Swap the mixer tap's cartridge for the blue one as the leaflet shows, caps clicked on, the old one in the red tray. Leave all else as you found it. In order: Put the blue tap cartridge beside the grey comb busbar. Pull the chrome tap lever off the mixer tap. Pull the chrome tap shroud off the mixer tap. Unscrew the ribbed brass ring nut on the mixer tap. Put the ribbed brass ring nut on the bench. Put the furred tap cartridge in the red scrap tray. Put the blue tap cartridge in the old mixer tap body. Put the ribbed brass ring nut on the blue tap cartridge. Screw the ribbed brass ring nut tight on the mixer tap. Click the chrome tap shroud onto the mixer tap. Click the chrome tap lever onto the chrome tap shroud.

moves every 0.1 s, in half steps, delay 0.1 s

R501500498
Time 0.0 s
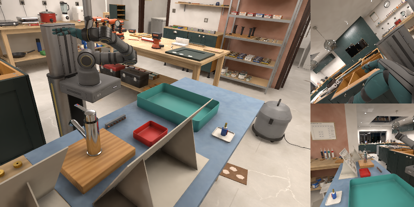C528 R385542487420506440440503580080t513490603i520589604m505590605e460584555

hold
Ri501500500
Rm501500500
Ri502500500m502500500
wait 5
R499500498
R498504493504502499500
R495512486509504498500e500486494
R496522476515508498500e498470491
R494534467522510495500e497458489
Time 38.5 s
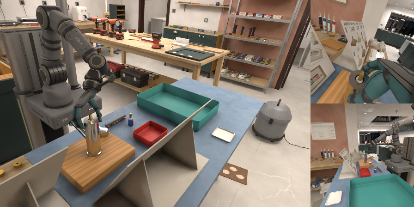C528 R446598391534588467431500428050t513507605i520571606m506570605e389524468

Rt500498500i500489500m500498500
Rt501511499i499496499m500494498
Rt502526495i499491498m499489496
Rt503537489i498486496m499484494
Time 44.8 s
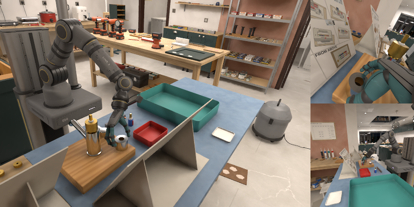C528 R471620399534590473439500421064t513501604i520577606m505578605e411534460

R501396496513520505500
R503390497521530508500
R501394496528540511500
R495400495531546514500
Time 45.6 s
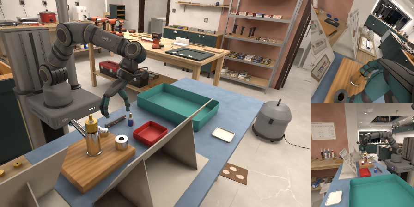C528 R467588398515598488412508453064t513501604i520577606m505577605e412537456

R420468467522546520500
R414482465516540519500
R421494469511526513500
R434500475506516508500
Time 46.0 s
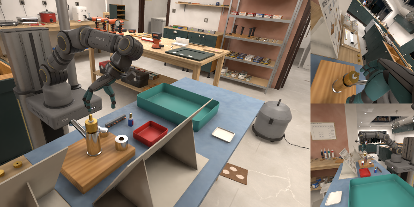C528 R454583393503600498402502478064t513501604i520577606m505577605e415543449

R458502485
R477500492
hold
hold
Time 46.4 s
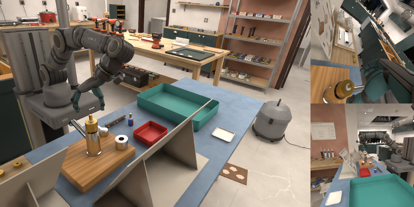C528 R447583391500600500401500483064t513501604i520577606m505577605e413541448

hold
R500518500t500503500i500499500m500498500
R500538500t500506500i500496500m500495500
R500562500
R500572500501502502500t500505500i500496500m500495500
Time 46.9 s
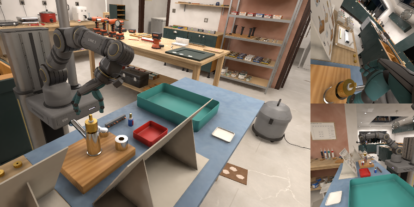C528 R447586391500600500401500483058t513504604i520575606m505575606e412541448

R500566500i500496500
R500550500t500505500i500499500
R498528499t500515499i499494500m500493499
Rt500503500i500499500m500498500
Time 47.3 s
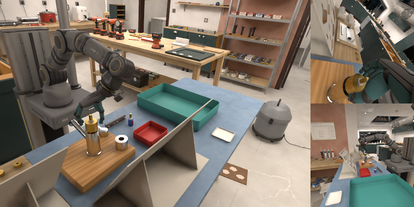C528 R447597391499600501401499484046t513511604i520571606m505570605e413542447

Rt500497500m500501500
Rt500492500
Rt500495500
hold
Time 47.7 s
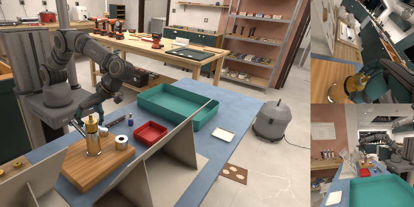C528 R447598391499600500401499484049t513509604i520570606m505570605e413542447

Rt500507500i500495500m500494500
R500500500t500513500i500489500m500488500
Ri500489500m500488500
Rt500505500i500494500m500495500
Rt501510498i499497499m500497498
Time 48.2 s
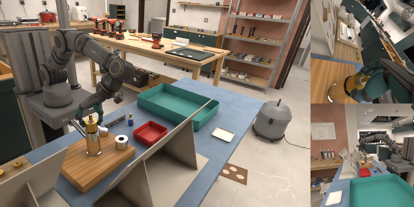C528 R447598391499600500401499484035t513515605i520563606m505563606e413542448

Rt502527492i498489497m500490495
Rt504541483i498481494m499482492
hold
R498498499500496500500t505541481i498477493m499478492
R498498499500490500500i497477493e489492501
R499498498500482500500m501479492
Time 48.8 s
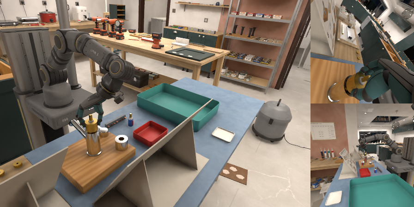C528 R447598391499600500402499482031t512517604i521562605m503560605e413541448

R499498498500478500500
R499500498500476500500
R499500496498474499500
R499500496500472500500
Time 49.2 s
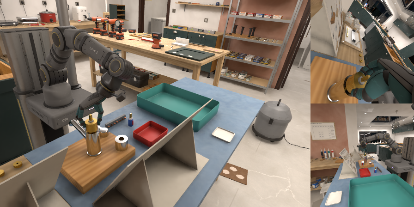C528 R447598391499600500404499471031t512517604i521562605m505561605e411540449

R499500496500468500500
R499500496500464500500
R499500496500458500500
R499500496501446498500
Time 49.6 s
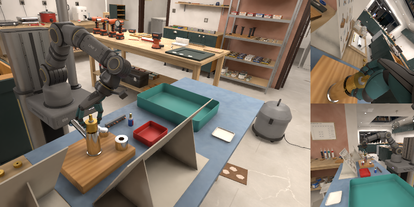C528 R447598391499600500411499454031t512517604i521562605m505561605e408536451

R501500496501434498500
R501498496500414500500
R501498496500392500500
R501500496500374500500t507540481m500481492
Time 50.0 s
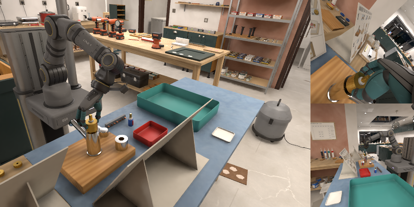C528 R447598391499600500436500423031t511517604i521562605m505561605e402531456

R501500496501364498500
R501500496500368500500
R502500499501380498500
R502500499500392500500
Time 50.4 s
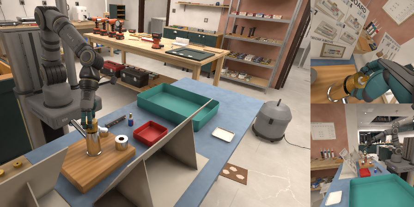C528 R446598391499600500506500400031t512517604i521562605m505561605e389524465

R502500499501400498500
R502500499498406499500
R502500499498410499500
R502500501498408499500
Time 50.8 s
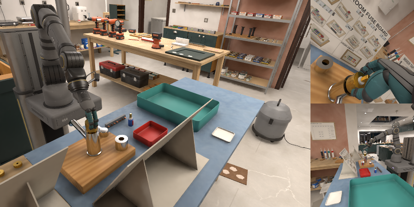C528 R446598390500600500564500423031t513517604i521562605m505561605e384523467

R504500501500396500500
R504500501501384498500
R504500501501372498500
R504498501501366498500
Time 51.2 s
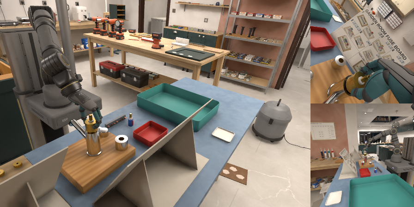C528 R447598390500600499594500466031t513517604i521562605m505561605e384524462

R503500503501362498500e513550388
R501500502502360501500
R501500502502360501500
R499500502502368501500
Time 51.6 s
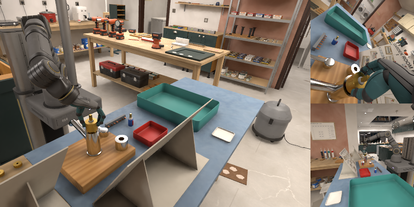C528 R447598390501600500585499552031t513517604i521562605m505561605e388535440

R499500504500390500500
R497500503499420502500
R498500501499454502500
hold
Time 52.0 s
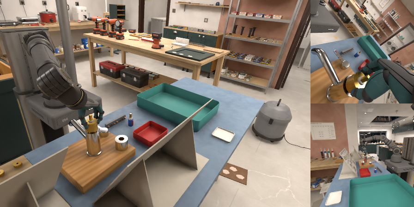C528 R447598390501600500547499588031t513517604i521562605m505561605e394545430

hold
hold
R496500501499506502500t506537485i496480494m499483494
R498500501499512502500t502518496i498491498m500492498
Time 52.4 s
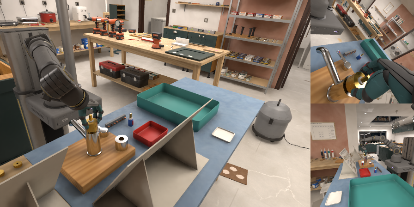C528 R447598390501600501545499589031t513517604i521562605m505561605e394546430

R498500501499526502500t500499500i501500500m501500500
R498500501499540502500i501501500m501501500
R498500501499558502500t500499500i500502500m501502500
R498500499500578500500t501499500i500503500m500502500
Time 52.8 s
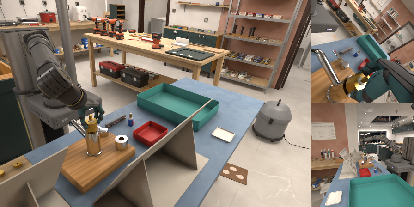C528 R447598390501600500558499582036t512514604i521563605m505562605e393543432

R500498500500604500500t501498500i500504500m500503500
R500498500500626500500t501492499i500507500m500508500
R498498501500642500500i499504500m500506500
R498498499500646500500t501497500i499501500m500503500
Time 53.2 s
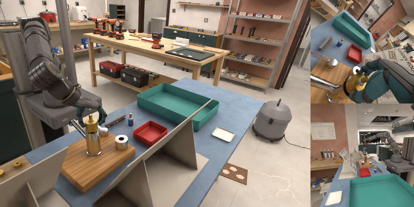C528 R447598390500600500594500535046t513510604i521569606m505568605e387533442

R496500499500644500500t500501501
R498500499500636500500m500499500
R500498500498622499500t500502500
R500498500498606499500
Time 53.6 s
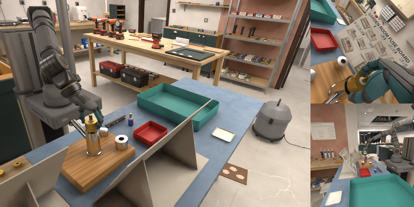C528 R447598391500600501585501448047t513509605i520569606m505569605e384524463

R502496499498594499500t500501500
R504498499498590499500
R505498497498592501500
R503498497498594501500
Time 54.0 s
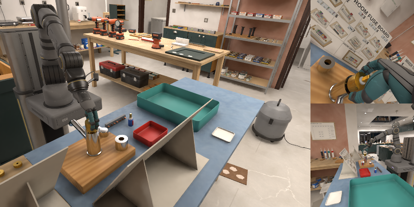C528 R447598391500600501546501411046t513510605i520569606m505569605e384523468

R502496494498600501500
R501496496498616501500
R501498496498634501500
R501498496498646501500
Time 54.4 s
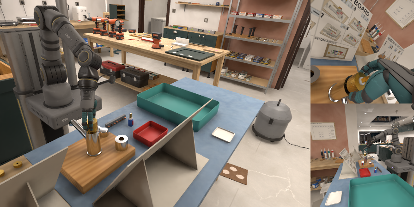C528 R447598391500600501485501401046t513510605i520569606m505569605e391525464

R501498498498650501500
R500500500499650502500
R501502502499642502500
R501502502501618502500
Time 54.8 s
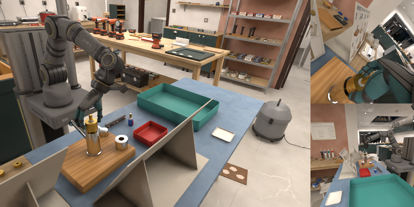C528 R447597390501600500415500447046t513510605i520569606m505569605e406534453

R501502502501586502500
R500500500501548502500
hold
hold
